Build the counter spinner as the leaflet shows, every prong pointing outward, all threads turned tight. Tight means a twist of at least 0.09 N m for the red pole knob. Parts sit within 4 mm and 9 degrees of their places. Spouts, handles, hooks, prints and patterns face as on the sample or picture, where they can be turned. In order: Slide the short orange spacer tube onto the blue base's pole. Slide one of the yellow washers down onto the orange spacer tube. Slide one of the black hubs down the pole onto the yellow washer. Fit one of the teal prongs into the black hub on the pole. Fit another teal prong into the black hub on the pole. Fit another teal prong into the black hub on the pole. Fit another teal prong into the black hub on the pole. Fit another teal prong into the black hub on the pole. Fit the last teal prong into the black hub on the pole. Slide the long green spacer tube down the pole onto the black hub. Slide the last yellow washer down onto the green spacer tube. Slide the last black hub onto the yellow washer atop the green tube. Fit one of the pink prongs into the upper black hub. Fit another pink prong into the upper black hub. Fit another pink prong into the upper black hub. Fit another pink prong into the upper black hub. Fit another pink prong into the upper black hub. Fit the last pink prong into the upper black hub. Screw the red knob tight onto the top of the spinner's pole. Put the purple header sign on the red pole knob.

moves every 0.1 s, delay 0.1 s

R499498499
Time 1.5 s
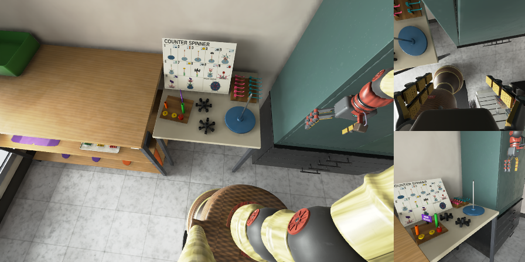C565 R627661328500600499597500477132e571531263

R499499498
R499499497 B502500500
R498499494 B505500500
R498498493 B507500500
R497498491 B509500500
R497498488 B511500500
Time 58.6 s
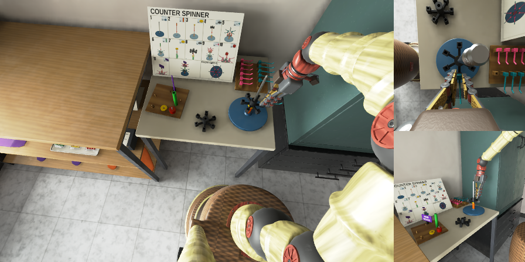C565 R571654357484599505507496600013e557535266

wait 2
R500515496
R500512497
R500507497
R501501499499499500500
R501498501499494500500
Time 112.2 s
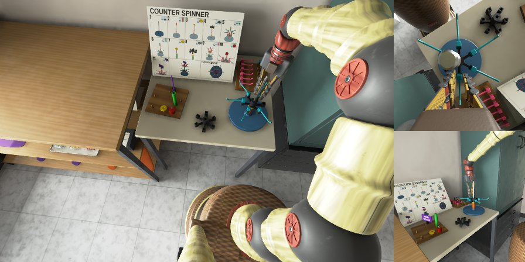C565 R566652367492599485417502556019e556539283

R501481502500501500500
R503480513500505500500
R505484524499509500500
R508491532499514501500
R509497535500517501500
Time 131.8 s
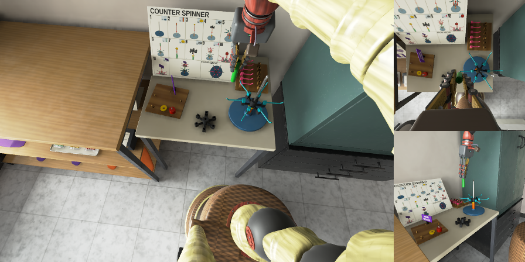C565 R534605360500598520600501493015e549525244

R546476493
R545479494
R538485495
R529491496
R517495497
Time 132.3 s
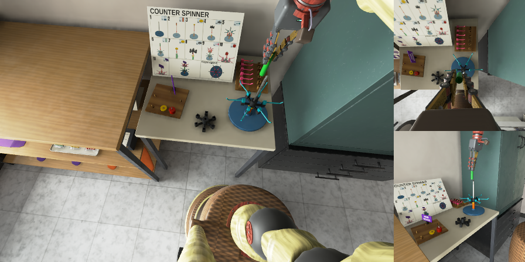C565 R556595358500598520600501492015e549525239

R509498498
hold
hold
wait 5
R501500499
R501502499
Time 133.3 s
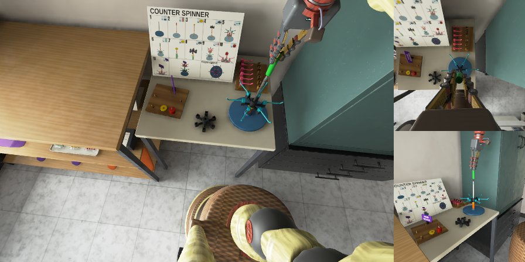C565 R559595358501598520600500492015e550524239

R501504499
R501505498
R501507498
R501508498
R500508499
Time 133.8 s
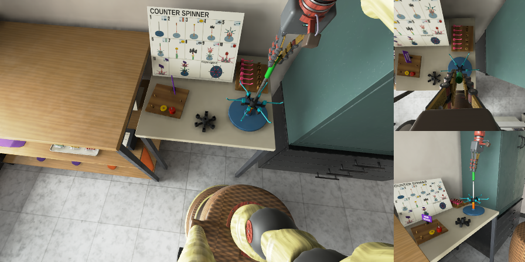C565 R560598357501598520600500492015e550525239

R500509499
R501511499
R501517498
R501523499
R501529499
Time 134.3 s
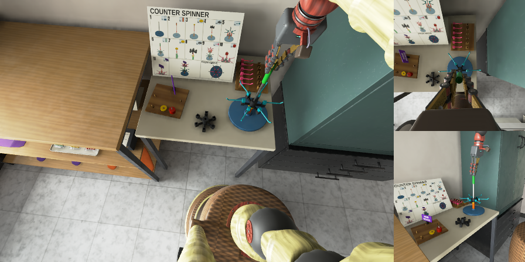C565 R559606357501598520600500492015e550525240

R501532499
R501534498
R500534498
R500531498
R501527498
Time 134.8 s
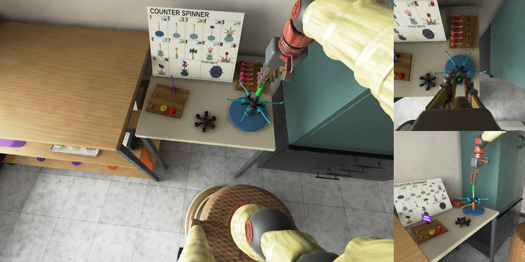C565 R559625357501598520600500492015e550527243

R501519498
R501512499
R501505499
R500502499
R500500498
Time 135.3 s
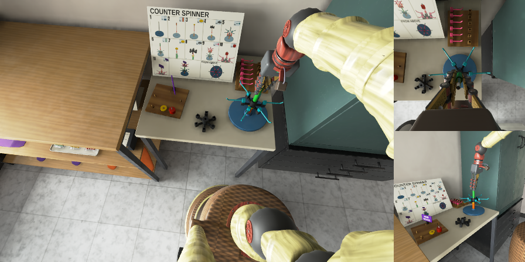C565 R559633357501598520600500492015e550528246

hold
hold
R501498499500500500512
hold
hold
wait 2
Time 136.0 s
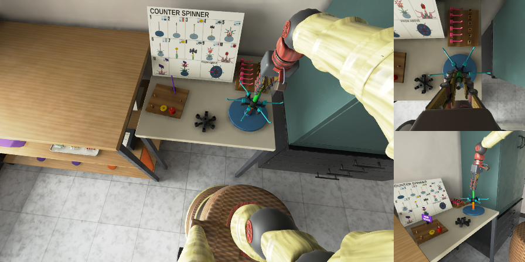C565 R559633357501598520600500492016e550528246

hold
hold
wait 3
R500497498
R500496497
R500494491
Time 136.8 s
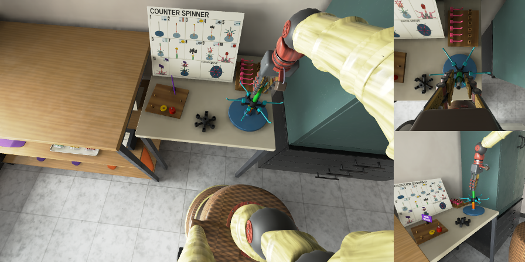C565 R559633357501598520600500492027e550528246

R497494483
R489497471
R480503464500500500512
R467509468499497500500e500505474
R457514477499494501500
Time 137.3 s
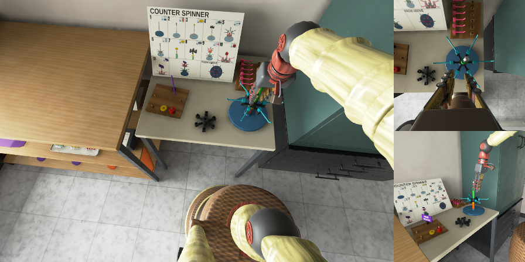C565 R553633345502598520600500493027e549527235

R451517489499490501500
R449517499500488501500
R448517506500487501500
R448516510500486501500
R448516514500486501500
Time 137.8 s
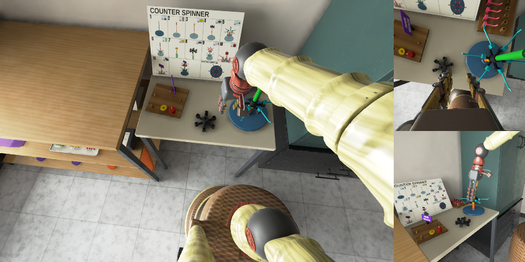C565 R526642342498598520599499512039e550529235

R448516516500486501500
R449516517500486501500
R450516518500486502500
R450516518501486502500
R449516519501486501500
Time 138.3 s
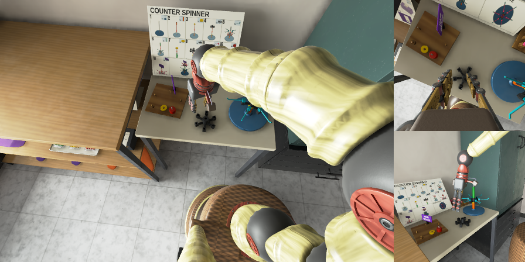C565 R499651351494598518593499537039e543531254

R449516518501486501500
R450517517501487501500
R451517515501489501500
R453517513501492502500
R460515509500495502500
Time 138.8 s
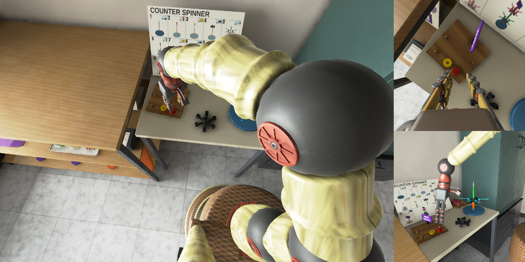C565 R473661359490598517583499556039e529537271

R470512505500498501500
R482507502
R492504500
hold
hold
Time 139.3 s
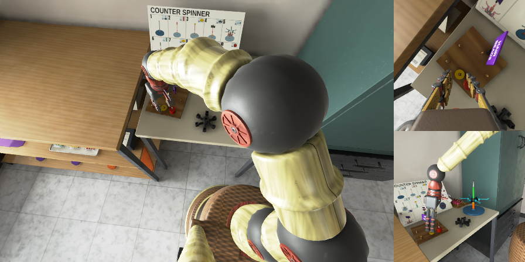C565 R461667361489598516581499559039e521542278

hold
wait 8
R501499500
R501501500
R501506499
R501510498
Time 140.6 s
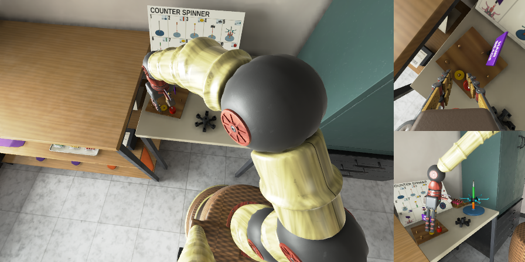C565 R461667362489598516581500559039e521542278

R500512498
R500510499
R501506500
R501502499
hold
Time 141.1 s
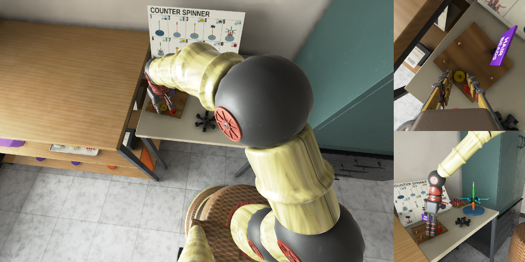C565 R462673361489598516581500559039e520544280

hold
R501498499500500500460
hold
hold
hold
R500498499
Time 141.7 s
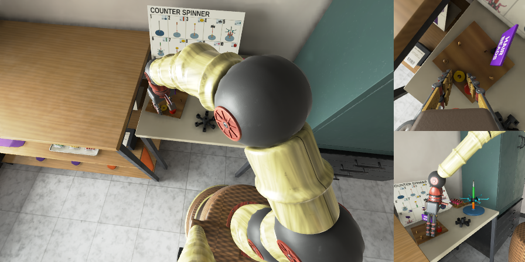C565 R462674361489598516581500559037e519544280

hold
hold
hold
hold
hold
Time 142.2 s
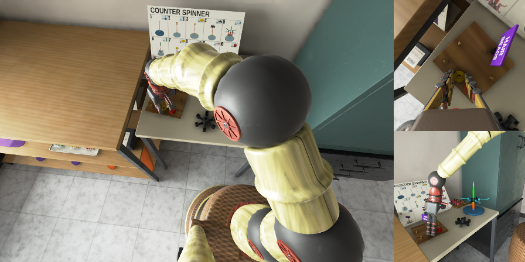C565 R461674361489598516581500559028e519544280

hold
hold
R501496499
R501493499
R502486499
R505479499
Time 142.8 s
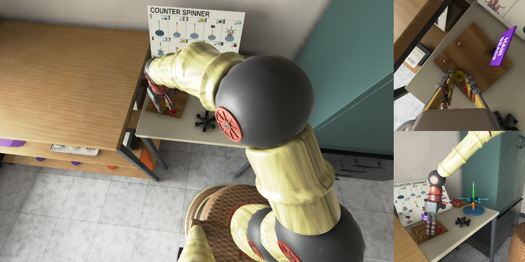C565 R462672361489598516581500559028e520544280

R515471498
R526467498
R535465497500502500500
R540467497500505500500
R542468496500509499500
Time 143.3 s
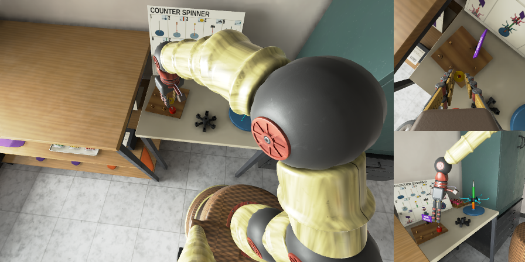C565 R473657361488598517582500557028e528537272

R543469496500512499500
R544469496500513499500
R545470496499513499500
R545470497499513499500
R545470497499514499500
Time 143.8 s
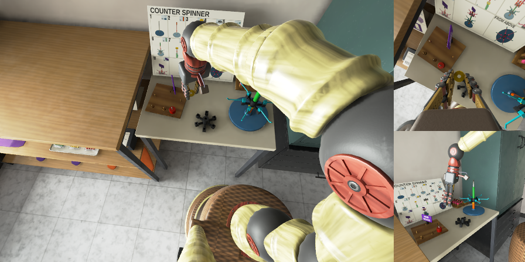C565 R496641360492598519592500538028e540531260

R545470496500514499500
R545470496500513499500
R545470496499513499500
R545470496499514499500
R545470497500514498500
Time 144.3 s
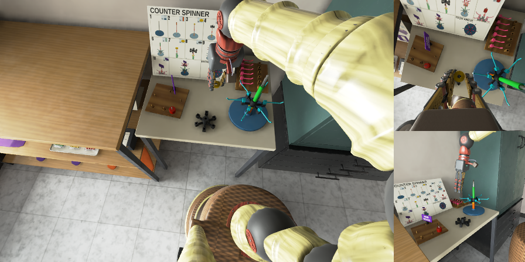C565 R520625358496598519599501515028e547527248

R545470496500513498500
R546471497499512499500
R547474497499511499500
R548480498500507499500
R547487498
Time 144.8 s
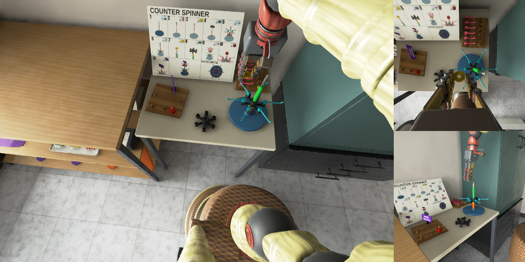C565 R544611357501598519600500493028e549526241

R539494498
R529499499
R517501499
R508502499
R503500499
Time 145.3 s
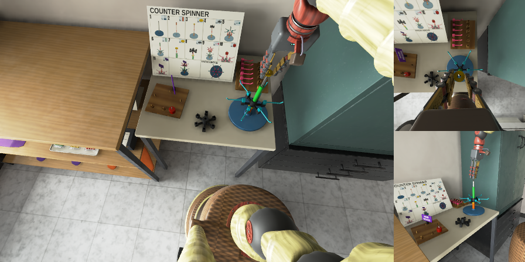C565 R559610357502598519600500492028e549526240

R502499499
hold
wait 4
R500499499
R500500499
R501502499
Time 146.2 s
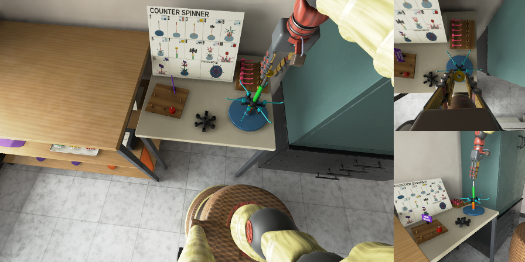C565 R559610357502598519600499492028e550526240

R501504499
R501506498
R501507498
R501507499
R500508499
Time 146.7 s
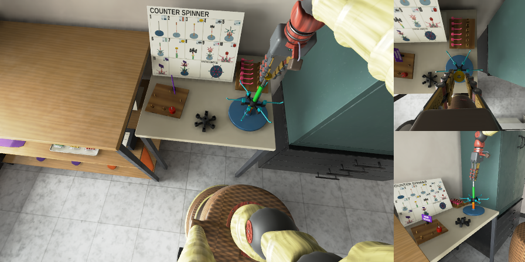C565 R560614357502598519600499492028e550526241

R500509499
R501511498
R501514498
R501517499
R500515499
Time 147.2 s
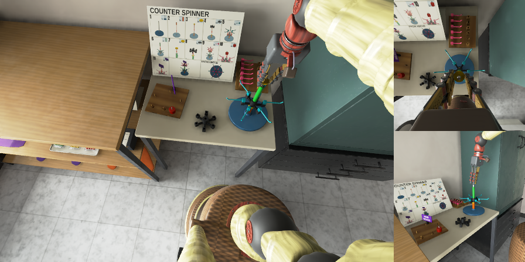C565 R559621357502598519600499492028e550526242

R501511499
R501506498
hold
R500499499
hold
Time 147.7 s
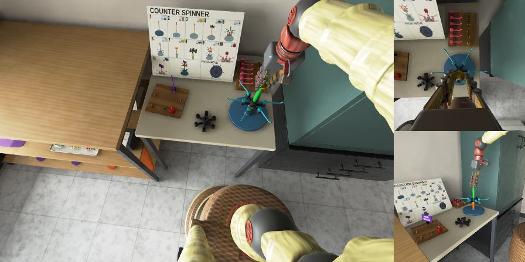C565 R559626357502598519600499492028e550527243

R501499499
hold
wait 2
R500499499500500501512
hold
hold
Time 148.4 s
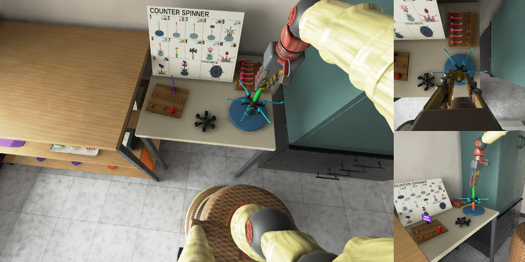C565 R559626357501598519600500492028e550527244

hold
hold
hold
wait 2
R501496498
R500494497
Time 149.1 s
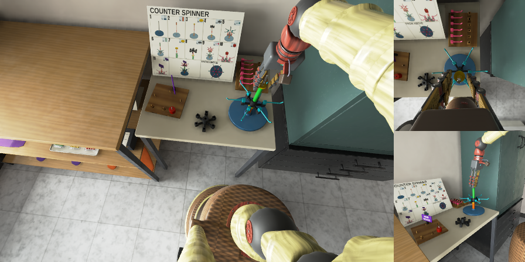C565 R559626357501598519600500492040e550527244

R495490492
R488489487500500500497
R475496481
R465507479500499500500
R460520483500495500500
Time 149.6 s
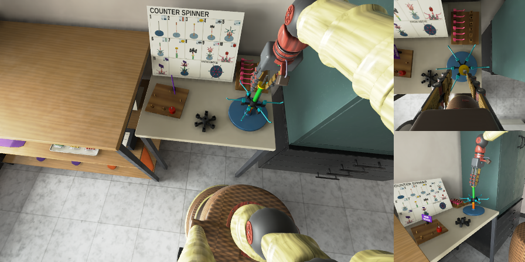C565 R553623352502598519600500492040e549527238

R460530491500491500500
R461537496500487501500
R462539498500485501500
R462539498501484501500
R462539498501484501500
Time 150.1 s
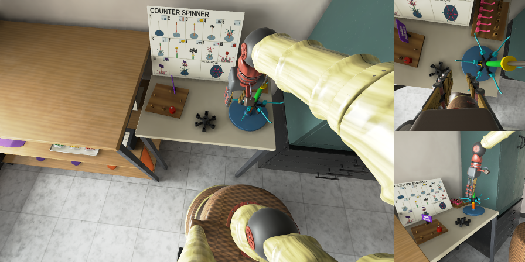C565 R532639347499598519600499510037e549528240

R463537498501484501500
R464534498500486501500
R470528497500491501500
R477521498501495502500
R487513498
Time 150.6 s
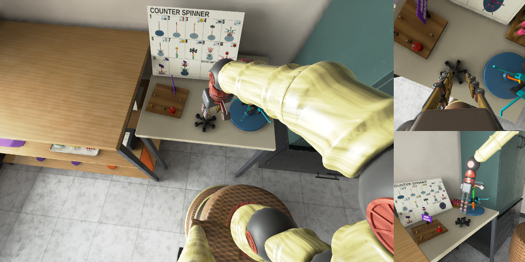C565 R513659346495598519594499534037e545531251

R495506499
hold
R500499499500500500500
hold
hold
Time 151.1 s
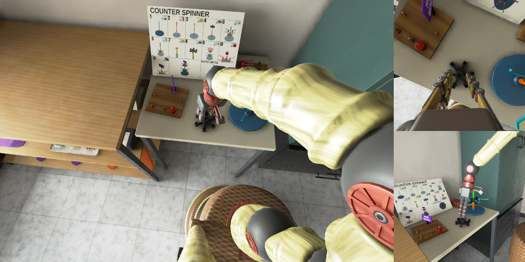C565 R509663346493598519594499535037e544532254

hold
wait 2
R501499499
R501501499
R501505499
R501509499
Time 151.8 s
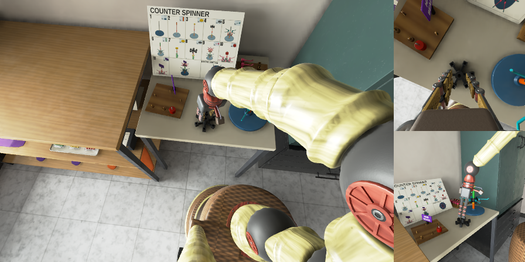C565 R509664346493598519594499535037e544532254

R501513499
R500514499
R500513499
R501510499
R501505499
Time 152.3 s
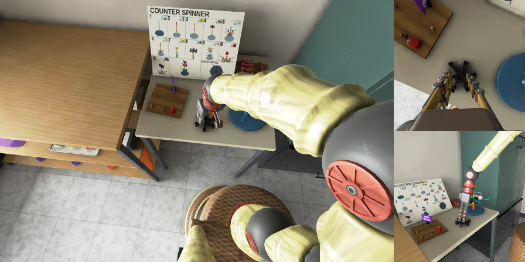C565 R509671346493598519594499535037e542534258

R501501499
hold
R500498499500500500463
R500498499
hold
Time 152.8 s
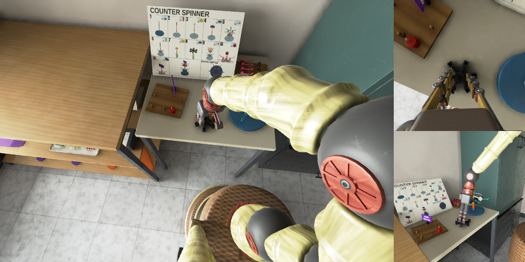C565 R509673346493598519594499535037e542534260

hold
hold
hold
hold
hold
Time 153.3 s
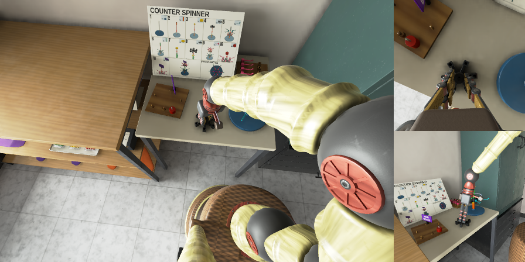C565 R510673346493598519594499535025e542534260

hold
hold
R501497499
R501494499
R502486499
R504477499
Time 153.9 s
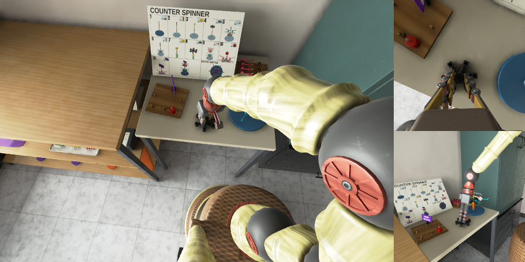C565 R510672346493598519593499535024e542534259

R510467501
R518461502
R524456503500503500500
R527455504500506500500
R529454504500509500500
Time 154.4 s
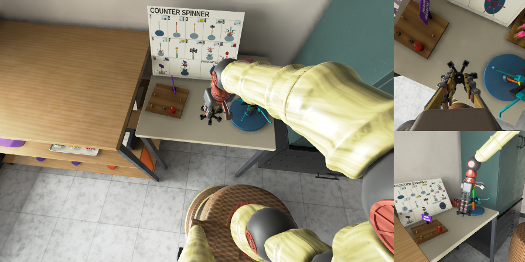C565 R516655347493598519594500534024e546530249

R529454504499512499500
R529453503500513499500
R530454503500513499500
R530454503500514500500
R530454503500514500500
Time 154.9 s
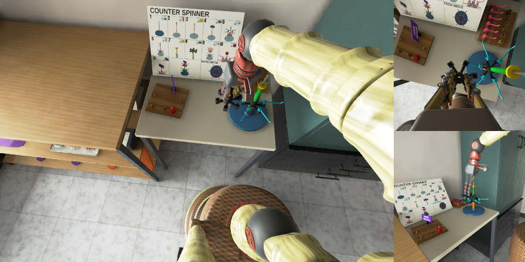C565 R531631349497598521599500515024e550527238

R531455504500514499500
R533457505500513499500
R536464508500510499500
R538472511500507499500
R534484513500504499500
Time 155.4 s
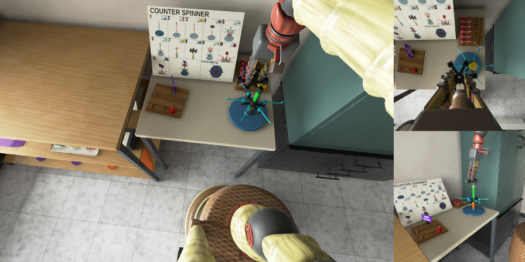C565 R548609352501598521600500492024e550525235

R527494512500502499500
R516500507
R508500502
R503500499
hold
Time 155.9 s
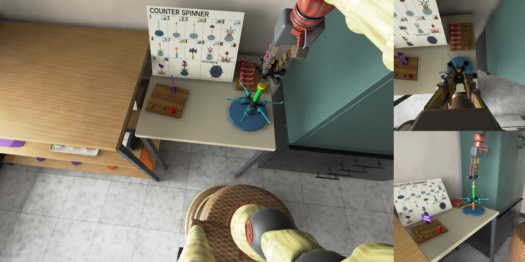C565 R559605357503598520599500488024e549525239

hold
hold
hold
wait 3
R501499499
R501500499
